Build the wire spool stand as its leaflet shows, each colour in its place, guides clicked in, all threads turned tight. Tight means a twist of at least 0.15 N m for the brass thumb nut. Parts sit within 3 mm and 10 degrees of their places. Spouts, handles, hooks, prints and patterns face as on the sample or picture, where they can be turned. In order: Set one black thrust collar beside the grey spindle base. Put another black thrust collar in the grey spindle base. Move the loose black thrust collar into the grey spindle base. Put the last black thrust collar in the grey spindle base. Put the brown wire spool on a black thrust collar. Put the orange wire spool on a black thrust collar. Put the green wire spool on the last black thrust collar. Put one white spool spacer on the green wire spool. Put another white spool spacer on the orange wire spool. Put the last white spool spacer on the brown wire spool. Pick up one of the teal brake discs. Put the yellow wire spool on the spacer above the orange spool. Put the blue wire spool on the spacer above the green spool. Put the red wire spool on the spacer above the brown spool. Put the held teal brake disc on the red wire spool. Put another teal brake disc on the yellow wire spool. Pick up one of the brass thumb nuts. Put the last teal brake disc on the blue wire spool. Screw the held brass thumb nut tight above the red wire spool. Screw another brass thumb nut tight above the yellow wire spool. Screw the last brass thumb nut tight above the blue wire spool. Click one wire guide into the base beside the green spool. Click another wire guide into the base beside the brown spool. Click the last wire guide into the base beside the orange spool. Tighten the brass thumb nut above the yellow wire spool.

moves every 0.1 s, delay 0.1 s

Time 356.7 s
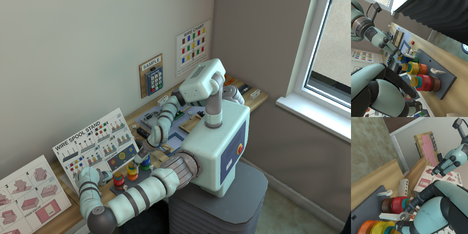C542 R455829523474593526430500428008t513524604i513552606m506538553e506787599 L422818493473593526430500428001t512471604i513451605m505464563e442750404

R501538500
R501526500
R502515500
R502506501
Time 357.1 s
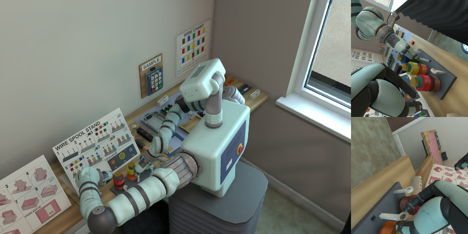C542 R455842523473593526430500428008t513524604i513552606m506538553e510794597 L422818493473593526430500428001t512471604i513451605m505464563e442750404

R501501501
hold
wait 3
R502498501
hold
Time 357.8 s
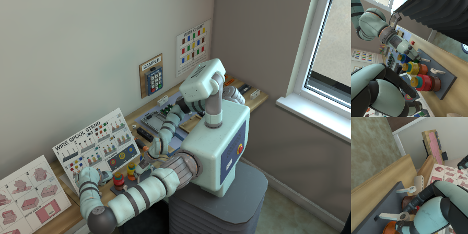C542 R455842524473593526430500428008t513524604i513552606m506538553e510794597 L422818493473593526430500428001t512471604i513451605m505464563e442750404

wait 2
R501499501
R502500502
R503501502
R504502502
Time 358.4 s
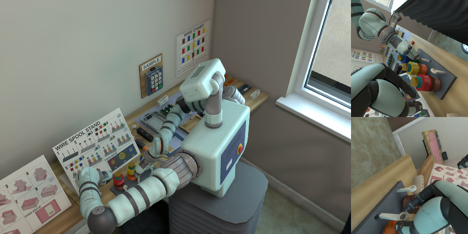C542 R455843524473593526430500428008t513524604i513552606m506538553e511794598 L422818493473593526430500428001t512471604i513451605m505464563e442750404

R503502502
R502503501
R501503500
R500501499
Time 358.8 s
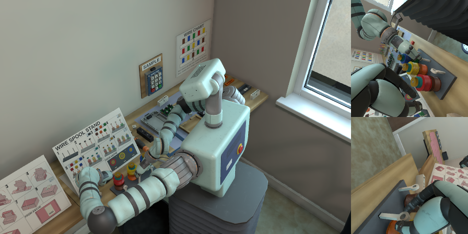C542 R456845525473593526430500428008t513524604i513552606m506538553e512795598 L422818493473593526430500428001t512471604i513451605m505464563e442750404

R500500499
R499500499
R499500499
R500501500
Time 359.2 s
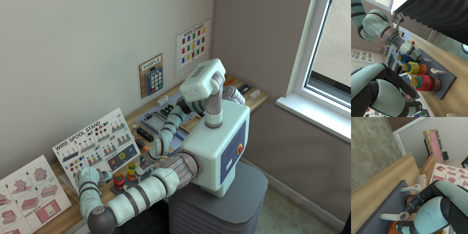C542 R455845524473593526430500428008t513524604i513552606m506538553e511795597 L422818493473593526430500428001t512471604i513451605m505464563e442750404

hold
Rt502511497i501489496
R502499500
hold
